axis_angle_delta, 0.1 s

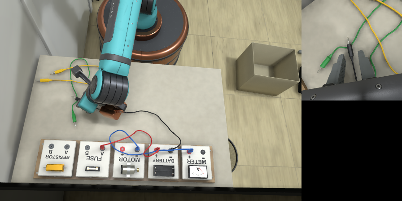R 767 54 45, -2 -49 -87, -100 3 0, 26. Camera 983 293 789, -38 -3 -92, -37 92 12

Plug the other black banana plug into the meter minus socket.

position: 0.3 -1.2 -2.3; rotation: 0.41 -0.72 0.56 0.2
